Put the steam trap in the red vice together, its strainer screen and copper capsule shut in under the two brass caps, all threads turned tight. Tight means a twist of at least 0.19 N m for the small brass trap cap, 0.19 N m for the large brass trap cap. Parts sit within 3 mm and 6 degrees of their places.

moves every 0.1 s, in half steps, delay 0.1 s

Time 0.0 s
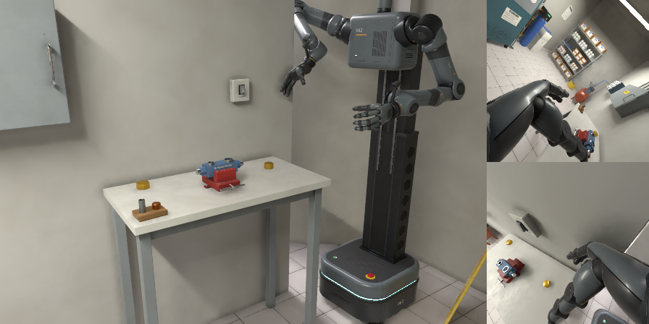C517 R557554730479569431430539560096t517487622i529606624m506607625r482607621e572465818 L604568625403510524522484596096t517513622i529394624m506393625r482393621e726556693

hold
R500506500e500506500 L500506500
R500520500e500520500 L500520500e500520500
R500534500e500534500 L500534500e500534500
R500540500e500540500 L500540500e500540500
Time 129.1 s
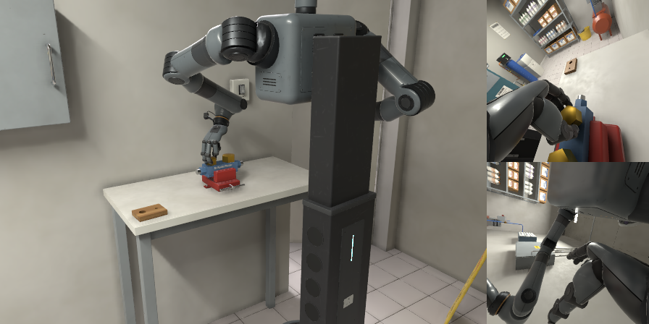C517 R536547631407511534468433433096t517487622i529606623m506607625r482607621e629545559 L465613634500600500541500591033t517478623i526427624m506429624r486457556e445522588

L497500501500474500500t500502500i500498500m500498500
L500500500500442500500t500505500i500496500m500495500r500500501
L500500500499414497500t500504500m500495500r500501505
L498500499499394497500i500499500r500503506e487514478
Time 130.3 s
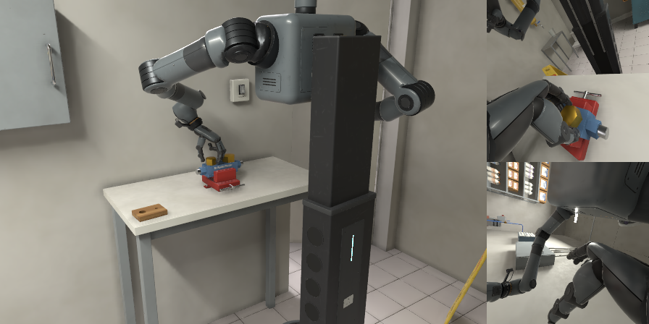C517 R535547631406511534468433433096t517487622i529606623m506607625r482607621e629545559 L464613635499600499400499494044t517484623i526423625m506423624r487460567e429526556

L501500498502402501500
L503498499503424499500
L504498500503456499500
L504500500503484499500
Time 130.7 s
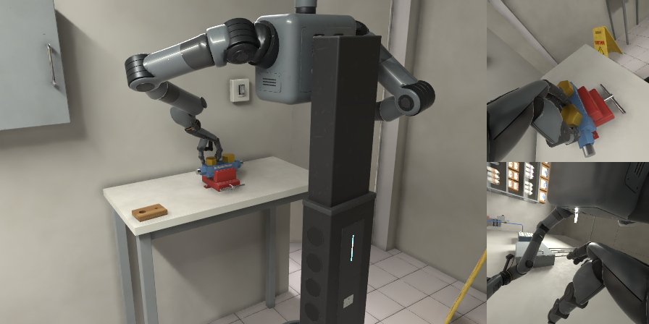C517 R535547631406511534468433433096t517487622i529606623m506607625r482607621e629545559 L464613634499600499423499436044t517484623i526423625m506423624r487460567e426522546

hold
hold
L503500499500504500500t500498500i500502500m500502500
L503498499501504498500t500492500i499508500m500508500
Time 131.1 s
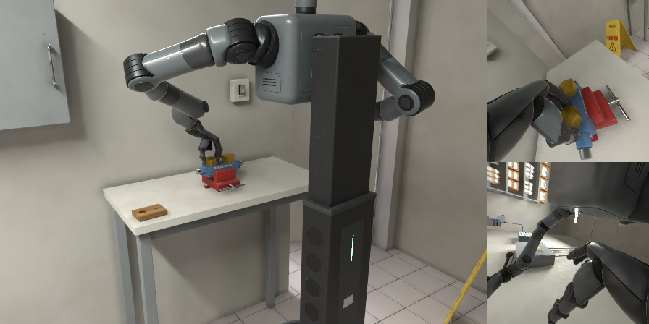C517 R535547631407511534468433433096t517487622i529606623m506607625r482607621e629545559 L465613634500600500428500431044t517484623i526423625m506423624r487460567e426522544

L503498499503504499500t500495500i499505500m500505500
Lt501491499i500504499m500504499r500500499
L501500498500504500500t502479495i499509498m500507497r500500497
L500500500500508500500t503467489i499515496m500513495
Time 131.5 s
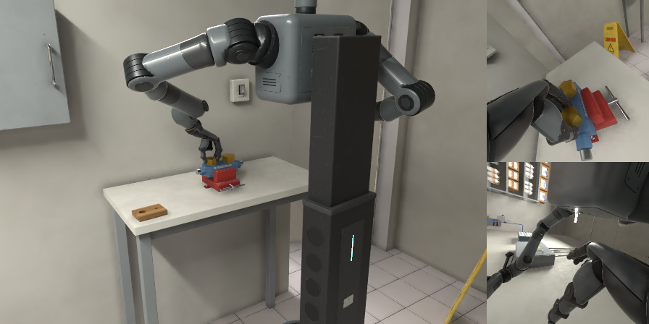C517 R536547631407511534468433433096t517487622i529606623m506607625r482607621e629545559 L465613634500600501426501433035t517480623i526428625m506428624r487460566e426522544

L502500501500526500500t503468489i499516496m500514495r500500497
L502500501499550502500t503470490i499517495m500515495r500500497
L502500501499578502500t503474492i499516496m500513496r500500497
L504500501498598499500t503477494i499514497m500511497r500500497
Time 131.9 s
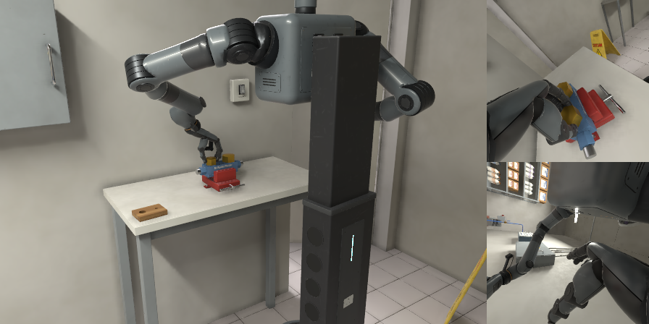C517 R535547631407511534468433433096t517487622i529606623m506607625r482607621e629545559 L465613634500600501414500450031t516476623i526428624m506429624r487460562e426523548

L504500501498606499500t504475493m500511497r500500497e530514590
L504500501500608500500t504471491i499515496m500513496
L504500500500608500500t504468489i499517496m500514495r500499498
L504500500499610502500t504466488i499518495m500515495e545502585
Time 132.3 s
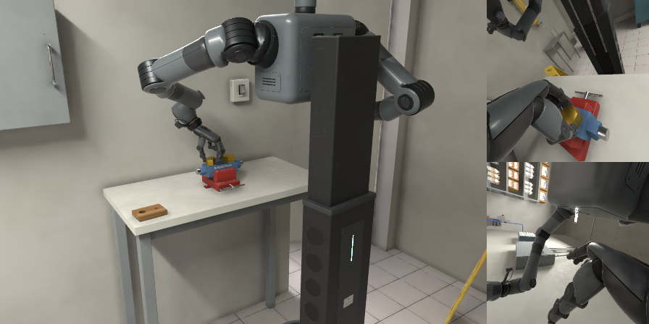C517 R535547631407511534468433433096t517487622i529606623m506607625r482607621e629545559 L465613635501600500406501535031t517477623i526428624m506430624r487460559e435527570

L503500499501610503500r500499499
L503500499501608503500m500514495r500499499e539490562
L503500499501608503500
L503500499501606503500
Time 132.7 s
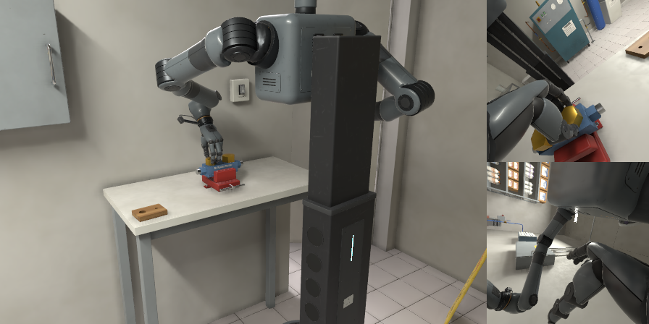C517 R535547631407511534468433433096t517487622i529606623m506607625r482607621e629545559 L465613635501600500453501588031t517477623i526429624m506431624r487459557e441526582

L501500498501590503500e514486525
L501500498501570503500t501467488m500513495r500499499
L498500499499540502500
L498500499500514500500t498469489m500511496
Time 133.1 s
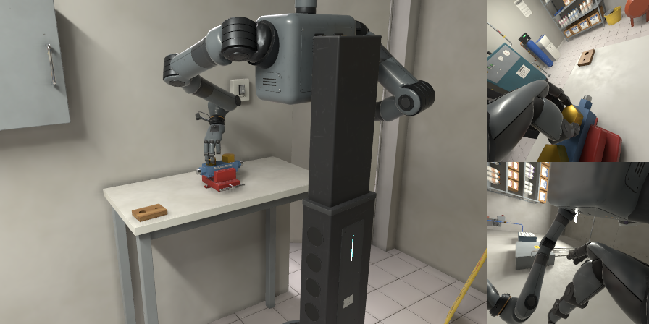C517 R536547631407511534468433433096t517487622i529606623m506607625r482607621e629545559 L466613634500600499522501598030t520477623i526428624m506432624r486458556e445523588

hold
hold
L498500499500518500500i499517496
L498500499500534500500
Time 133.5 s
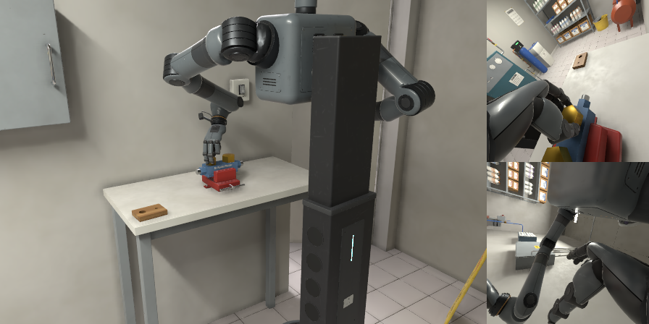C517 R536547631407511534468433433096t517487622i529606623m506607625r482607621e629545559 L466613634501600499524500597030t520477623i526428624m506432624r486457556e445523588

L498500499502540501500t497470490
L498500499502538501500
L496500500500524500500
Lt496471490m500508496
